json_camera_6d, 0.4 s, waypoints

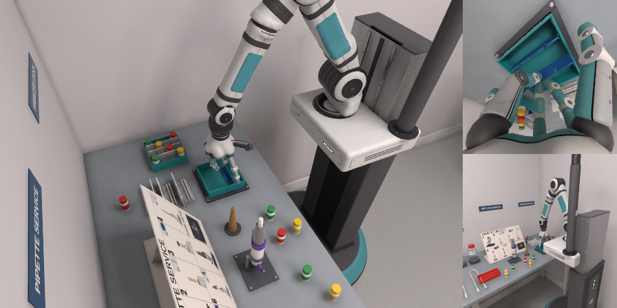R -42 38 1177, -4 67 74, -92 26 -29, 2, tips 0 -7 146, 90 -29 145, 6 8 148, -6 8 147, -90 -29 145. Base. Camera 947, 0 -71 -71
{"arm": {"position": [-0.042, 0.038, 1.177], "rotation": [0.392, 0.693, -0.605, -0.919, 0.264, -0.293], "gripper": 0.002, "thumb": [0.000, -0.007, 0.146], "index": [0.090, -0.029, 0.145], "middle": [0.006, 0.008, 0.148], "ring": [-0.006, 0.008, 0.147], "little": [-0.090, -0.029, 0.145]}, "base": [0.000, 0.000, 0.000]}

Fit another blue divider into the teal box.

{"arm": {"position": [-0.043, 0.044, 1.183], "rotation": [0.392, 0.675, -0.625, -0.918, 0.245, -0.312], "gripper": 0.000, "thumb": [0.000, 0.001, 0.141], "index": [0.089, -0.029, 0.145], "middle": [0.001, 0.001, 0.144], "ring": [0.000, -0.001, 0.141], "little": [-0.089, -0.029, 0.145]}, "base": [0.000, 0.000, 0.000]}
